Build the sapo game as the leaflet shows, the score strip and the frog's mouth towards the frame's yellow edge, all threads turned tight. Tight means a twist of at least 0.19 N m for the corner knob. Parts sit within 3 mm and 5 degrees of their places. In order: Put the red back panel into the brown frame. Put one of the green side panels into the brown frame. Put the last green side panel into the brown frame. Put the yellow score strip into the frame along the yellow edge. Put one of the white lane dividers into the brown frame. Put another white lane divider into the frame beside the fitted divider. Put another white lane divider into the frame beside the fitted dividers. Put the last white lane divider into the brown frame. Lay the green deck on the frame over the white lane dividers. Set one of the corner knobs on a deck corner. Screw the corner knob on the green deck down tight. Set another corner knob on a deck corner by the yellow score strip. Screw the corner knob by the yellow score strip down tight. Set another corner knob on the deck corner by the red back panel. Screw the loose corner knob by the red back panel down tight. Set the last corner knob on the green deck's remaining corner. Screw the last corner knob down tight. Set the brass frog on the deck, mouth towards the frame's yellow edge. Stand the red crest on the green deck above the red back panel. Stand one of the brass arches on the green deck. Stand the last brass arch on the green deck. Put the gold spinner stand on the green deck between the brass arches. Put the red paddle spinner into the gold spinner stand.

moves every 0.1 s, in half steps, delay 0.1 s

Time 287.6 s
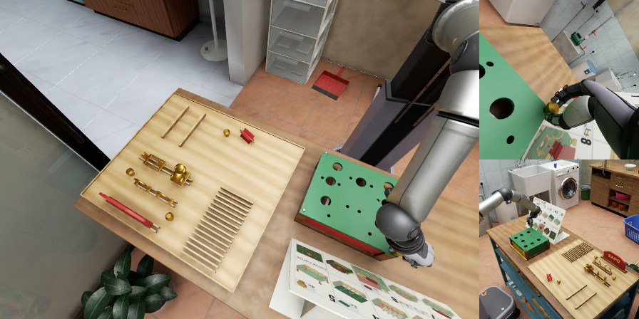C561 R592655272500600500587500450019t512522605i521554605m506553605r491534552e593562330

R501496503500628500500r500500498e470444549
R501498503502602501500
R503500503503576499500
R509502504504556500500t503514496m499497499r500501498
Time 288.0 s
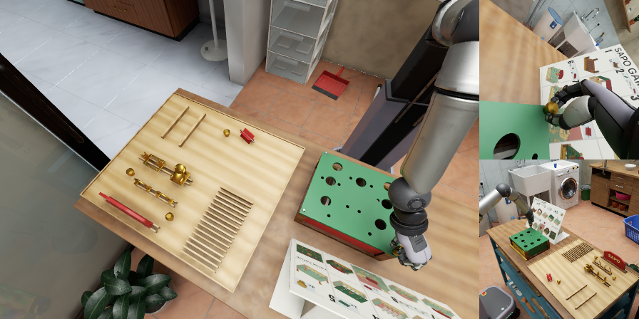C561 R591655272500600499538499407018t511522605i520553605m506552605r491534549e589553337

R507500503503548499500e371572583
R506498502502544501500e384584577
R502496501500558500500t507513497i499495499r500501499
R498494499499586502500
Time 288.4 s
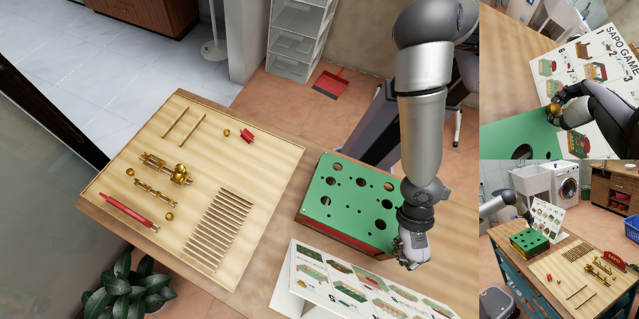C561 R592655273501600501512501401018t509523604i520553605m505554605r491535548e574559347

R498494499499612504500
R498496499497630503500t506512497i498493498m500493498
R498496499497638503500
R500496500497642503500
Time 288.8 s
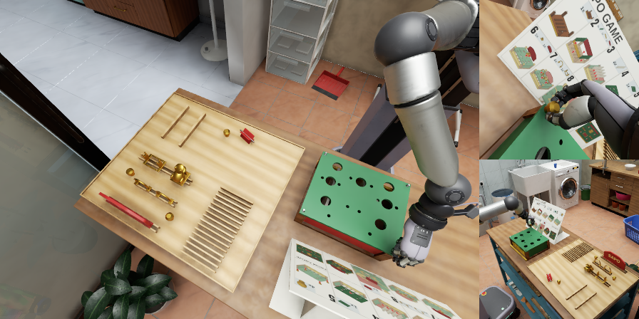C561 R591655273501600502455502410018t513523604i520554606m505553605r491536547e570567348

R500496500499642504500
R502496501499642504500
R502496501499640504500t501512497m501496499
R502496501499640502500
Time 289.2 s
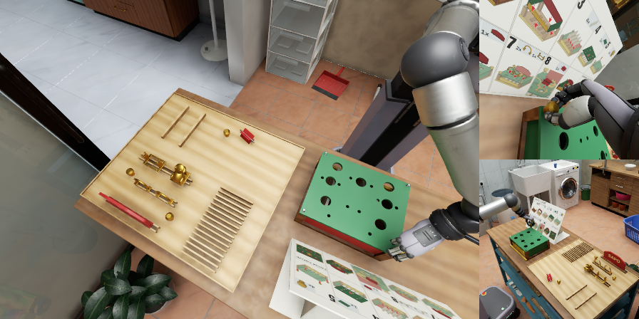C561 R591655273501600500406501466019t515522605i520554606m505552605r491536547e579569337

R502498501501642503500
R502498501501642503500
R504498500501642503500
R504498500499642502500t501514496i499495498
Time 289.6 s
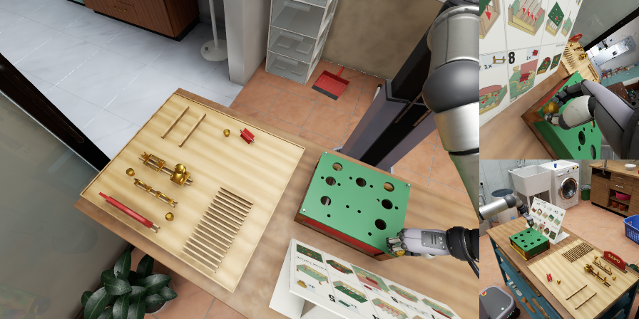C561 R591655273500600500408500539019t513521605i520553605m506552606r491536547e589576328

R504498501500622500500
R502498501500582500500
hold
hold
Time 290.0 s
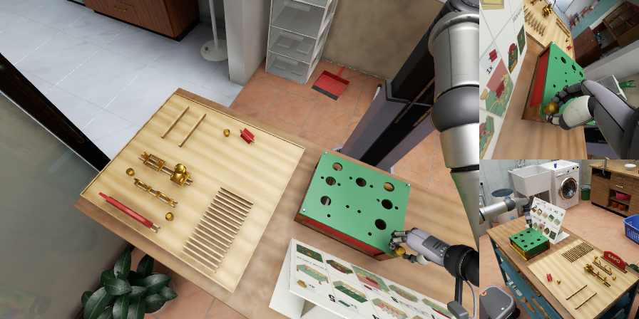C561 R592655273500600501447500584019t512522605i520554605m506553606r491536547e598586323

hold
hold
hold
R501496503500484500500t502507498i500497499m500497498
R501496503498464499500t500501500i500499500m500499500
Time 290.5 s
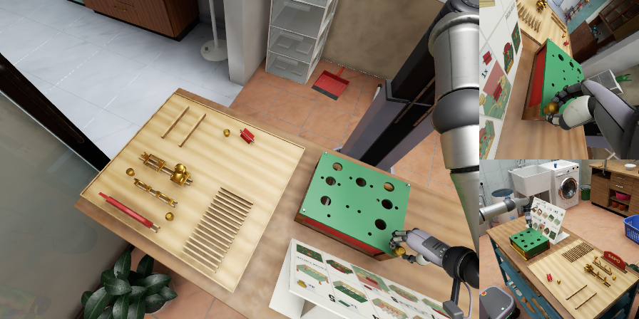C561 R592655273500600501450500586019t512522604i520554605m506553606r491536547e599587323

R500496500498426499500t500499500i500501500m500501500
R500496500497392501500t499498500i500503500m500503500
R500498500500366500500t500497500i500504500m500504500
R502498501500354500500t500497500m500504500
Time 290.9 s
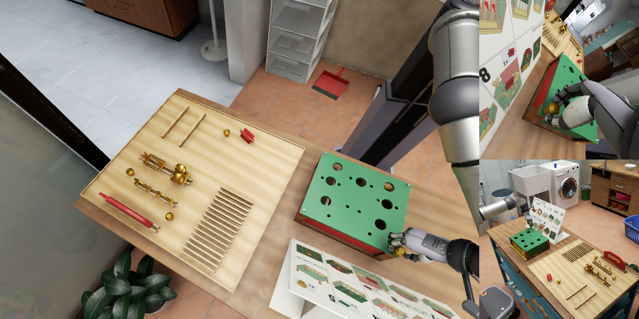C561 R591655273500600500420500560024t512520605i520556605m506556606r491536547e595582325

R503498503500350500500e430444552
R503498503500350500500t500499500i500501500m500503500r500499502
R506498502500350500500t500501500r500499503
R506498500501350498500
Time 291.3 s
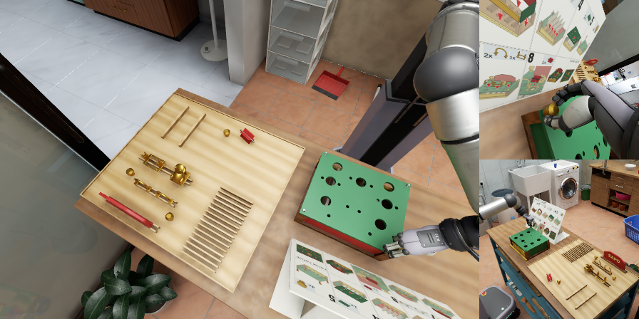C561 R591655273500600500401500485030t512517605i520559605m506560606r491535548e585572332

R508498501501348498500
R507498503499348497500
R506498502498348499500
R506498502498354499500r500499501
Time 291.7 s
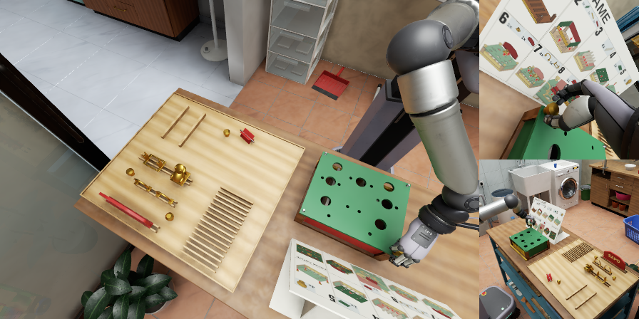C561 R591655272500600501443501418029t512518605i520559605m506561606r491535550e574568343

R504496501498384499500m500500499r500499503e482478534
R502496501496418499500i500501500m500499499r500499504
R501496498496444499500r500500504
R502500501498458499500
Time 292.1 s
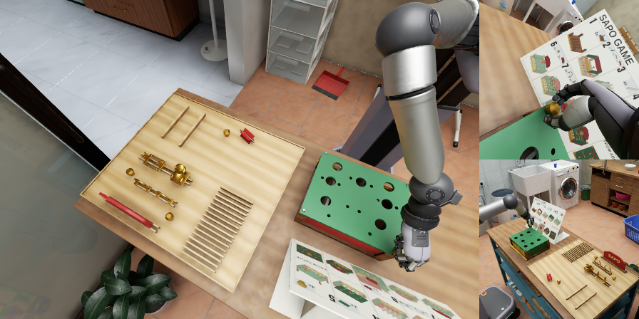C561 R592655273500600501501501400029t512518605i520559605m506560605r491534553e569564350

R508504501501462498500e582434444
R501500498500466500500e620422422
R495492496497466501500e623432426
R493488495497466503500e594460446
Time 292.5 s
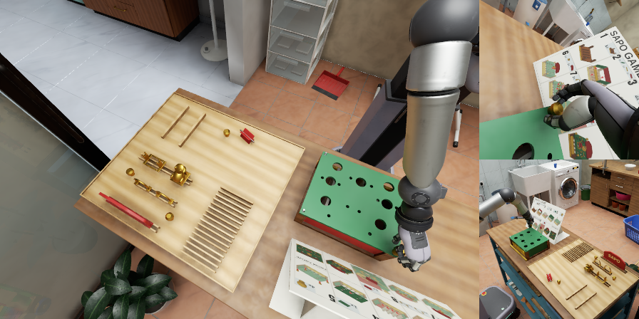C561 R593656273501600501522501403029t512518605i520560605m506560605r491534555e578557344

R497490497497444501500e569490456
R500496500498410499500e552520454
R503498503500378500500
R504500506502360501500
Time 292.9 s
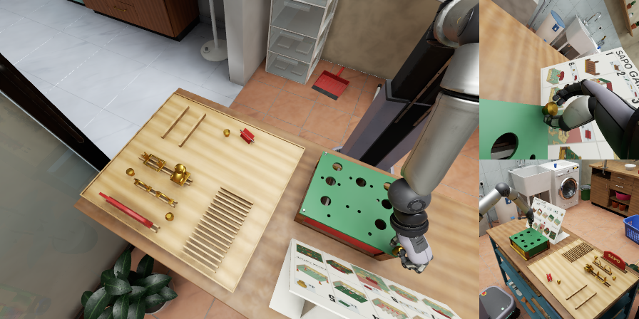C561 R592655272500600498553499415029t512518605i520560605m506560605r491534555e591553336

R505500508502352501500
R503500508502350501500t501501500e516602455
R502498507502350501500
R500498506502350501500t500501500
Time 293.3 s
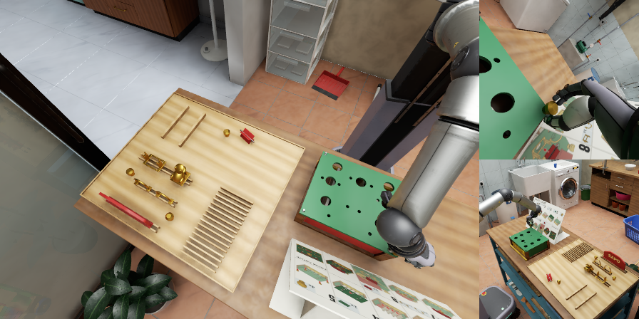C561 R592655272500600499598500478029t512518605i520560605m506560605r491534555e594564328

R502498505502378501500
R502498505502422501500
hold
hold
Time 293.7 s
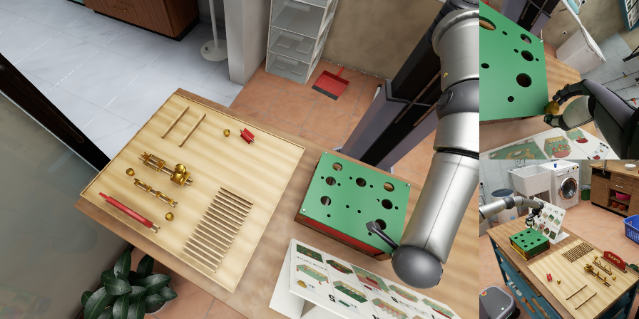C561 R592655273500600500592500539028t512519605i520560605m506560605r491534555e598582323

hold
hold
Rt500502500i500499500m500499500
R502498501500504500500t500506500i500495500m500495500
R502498501500508500500
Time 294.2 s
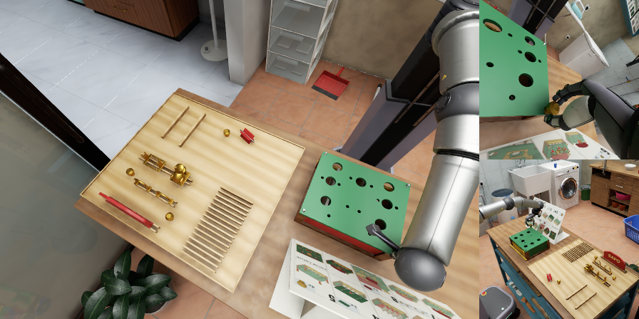C561 R592655273500600500591500541028t512520605i520560605m506559605r491534555e598584323

R501496503500516500500t500506500i500494500m500495500
R503496503500524500500t500500499i500499500m500495500
R501498503500544500500t501506498i500498499m499498499
R502498501500568500500t502511497i499496498m499497498r500500498
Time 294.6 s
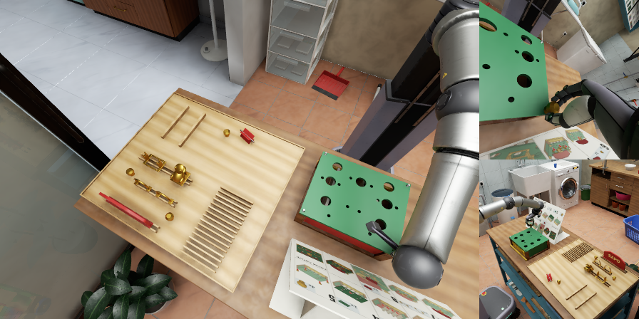C561 R592655273500600500594500535021t512522605i520556606m506555606r491534555e598582323

R502498501500596500500t502515496i499494498m499496497e482414523
R504496501500618500500t502513497m500495498r500500498
R503496503500632500500r500500498
R503496503500638500500r500500498e490400541
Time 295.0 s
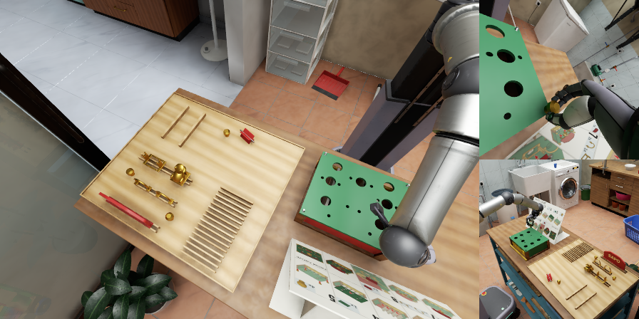C561 R592655273500600500600500493019t512524604i520555605m505554605r491534553e595570326

R503496503502640501500r500500498
R503496503502634501500
R503496503502608501500m500497499r500500498
R502498505502578501500
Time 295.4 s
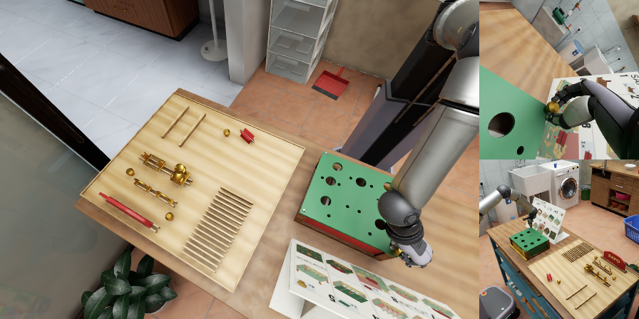C561 R592655273500600499569499427019t512523605i520554605m505554605r491534551e593556333

R503498503502554501500
R503498503500540500500t504513497r500501498
R504498501500536500500
R509502504500534500500
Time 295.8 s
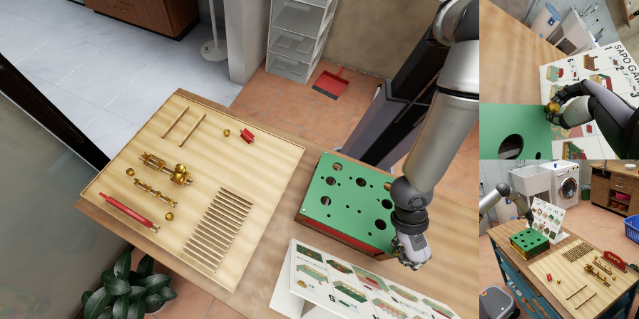C561 R592655273500600500537500407019t511524605i520555605m505554605r491535549e589552338

R507500503502534501500e388560572
R507498505503538499500r500501499e387578576
R503496503502562501500e410586561
R502496501499592502500t506512497m500494498
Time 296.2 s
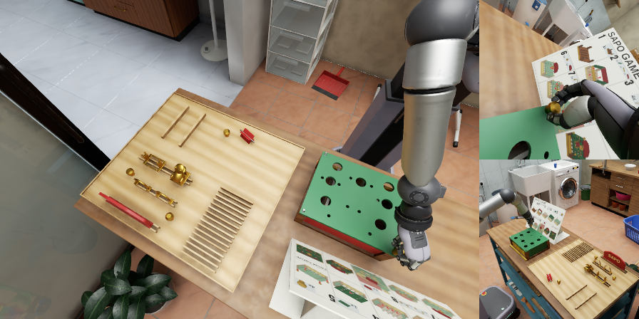C561 R592655273500600500518500402018t510524604i520555605m505556605r491536548e575558346

R500494500499620504500
R500494500497634503500
R502496501497640503500e538522442
R502496501497640503500
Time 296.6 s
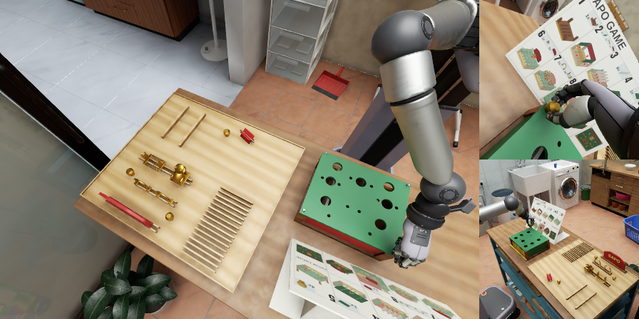C561 R592655273500600502465502406019t512525605i520556605m505556605r491536547e569567349

R502496501497642503500
R502496501499642504500
R504496500499642502500
R504496500501640503500
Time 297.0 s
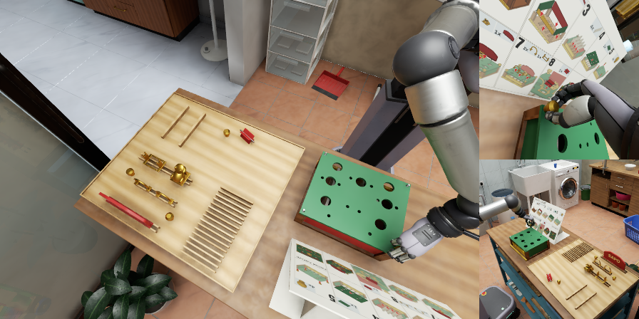C561 R592655273501600500410501456019t514524605i520555605m505554605r491536547e578570338

R504496501501640503500
R504496501501640503500
R502496501499642502500
R502496501499638502500t501513496m500497499
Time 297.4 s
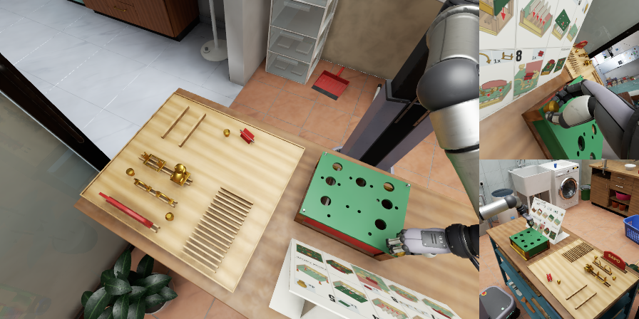C561 R592655273501600500404500529019t514524605i520555605m505554605r491536547e589577328

R504496501499604502500
hold
hold
R501496503500510500500
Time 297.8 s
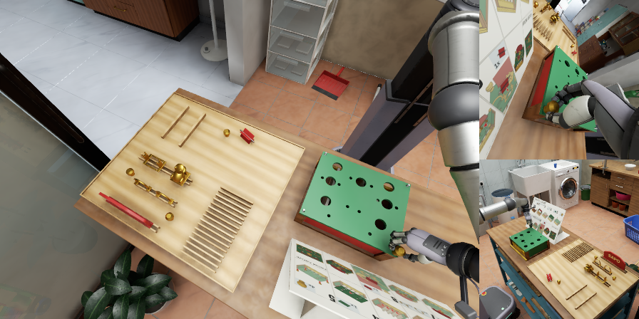C561 R592655273500600500438500579019t513524605i520555605m505554605r491536547e596585324

hold
hold
hold
R501496503499482502500t501510497i499495499
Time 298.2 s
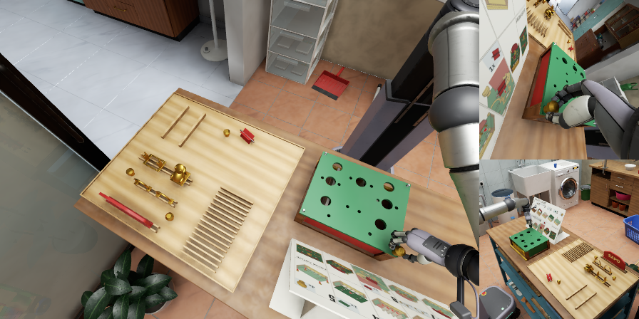C561 R592655273500600500442500581019t513524605i520555605m505554605r491536547e597586324

R501496503499462502500t500504499i500498499m500499499
R501496503500428500500t500499500i500501500m500501500
R501496503500400500500t500498500i500502500m500502500
R499496502498378499500t500497500i500503500m500504500e441450535
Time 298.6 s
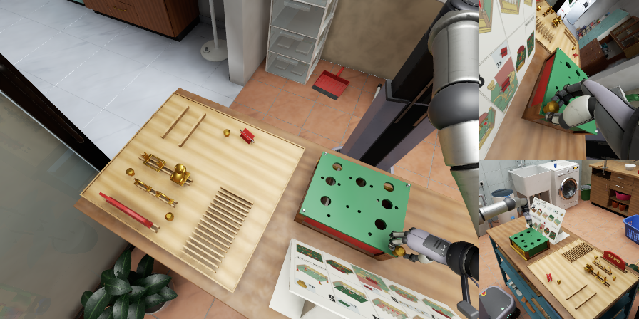C561 R592655273500600500429500571021t513523605i520556605m505555605r491536547e595583324

R501498503500368500500t500497500i500504500m500504500
R503498503500364500500i500502500m500502500
R503498503500364500500m500501500
R506498502501364498500
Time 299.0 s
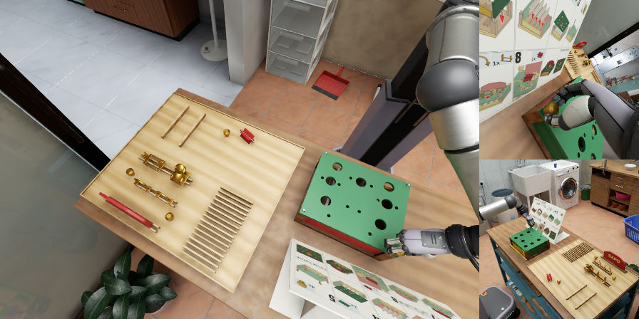C561 R591655273500600500401500512028t513519605i520560605m505559605r491536547e586575330

R506498502501364498500t500499500r500500501
R506498502499362497500r500499503
R506498502498362499500r500498505
R506498502498362499500t500500499r500498505e437492579
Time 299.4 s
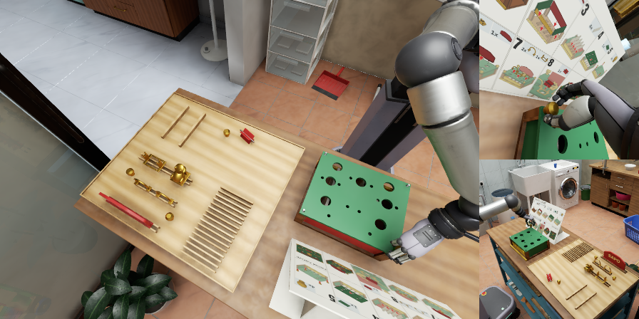C561 R591655273500600500419500442029t513518605i520559605m505559605r491536548e576570340

R504498501498368499500r500499504
R504498501498388499500t500501500r500500503
R502498501498410499500r500500502
R503496499498428499500
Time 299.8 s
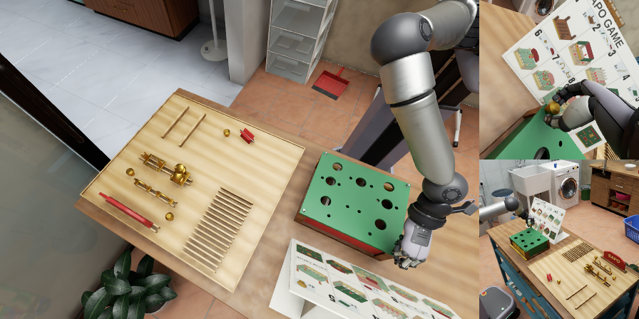C561 R592655273500600501476501403028t513518604i520559605m505559605r491534554e568568350

R503498499500436500500r500500501e521462491
R503496499498448499500
R499496497497466501500
R499494497
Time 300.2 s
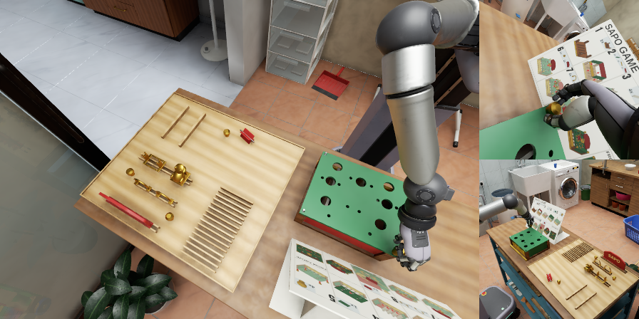C561 R592655273500600501513501401028t513519605i520559605m505559605r491534555e570563350

hold
hold
R502498501500498500500
hold
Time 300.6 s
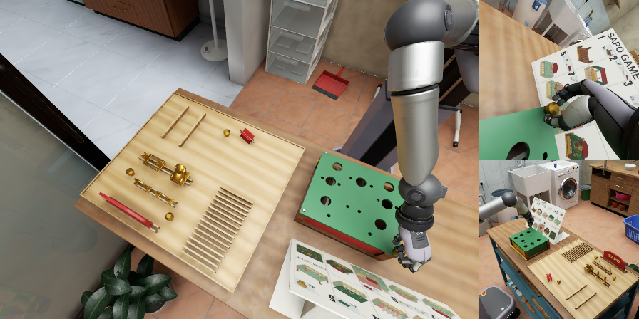C561 R592655273500600500521500402028t513519605i520559605m505559605r491534555e571561349

hold
hold
hold
hold
